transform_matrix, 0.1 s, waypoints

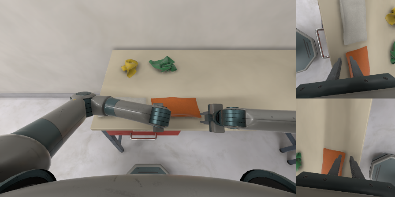R 438 -316 846, 44 -1 -90, -90 1 -44, 33. L 440 -47 846, 43 0 -90, 90 0 43, 34. Base. Head 0 55. Camera 126 -2 1490, 57 0 -82, 0 -100 0
right matrix: -0.017 -0.899 0.437 0.438 -1.000 0.014 -0.010 -0.316 0.003 -0.437 -0.899 0.846; gripper: 0.033
left matrix: 0.003 0.904 0.428 0.440 1.000 -0.002 -0.002 -0.047 -0.001 0.428 -0.904 0.846; gripper: 0.034
base: 0.000 0.000 0.000
head: 0.001 0.959

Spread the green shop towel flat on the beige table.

right matrix: -0.091 -0.972 0.217 0.464 -0.996 0.088 -0.023 -0.328 0.003 -0.219 -0.976 0.890; gripper: 0.036
left matrix: -0.074 0.975 0.210 0.466 0.997 0.074 0.011 -0.019 -0.005 0.211 -0.978 0.891; gripper: 0.036
head: -0.006 0.956
